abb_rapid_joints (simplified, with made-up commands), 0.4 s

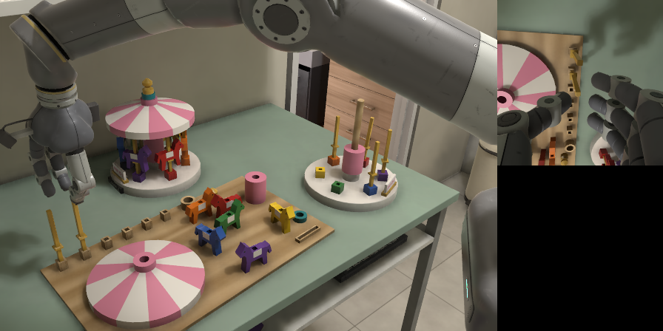R joints -15 58 -28 57 2 73 -3, 816 1 175, 13 -6 -99, 88 -45 14, 21, tips 0 -23 176, 30 22 178, 0 22 178, -30 22 178. Torso joints 830. Base. Camera 273 569 635, 29 -82 -50, -94 -34 1
MoveAbsJ [-14.6,58.4,-28.2,56.6,2.4,73.5,-2.8], v10, fine, tool0;
g_MoveTo 21.5;
Set_thumb [0.0,-23.2,175.6];
Set_index [30.3,22.3,178.4];
Set_middle [0.0,21.5,177.7];
Set_ring [-30.3,21.9,178.3];
Set_torso [830.2];
Set_base [0.0,0.0,0.0];

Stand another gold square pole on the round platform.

MoveAbsJ [-15.0,60.8,-29.1,57.7,5.7,70.0,-2.8], v100, fine, tool0;
g_MoveTo 21.6;
Set_thumb [0.0,-23.2,175.4];
Set_index [30.3,23.1,178.4];
Set_middle [0.0,21.1,177.6];
Set_ring [-30.3,22.6,178.4];
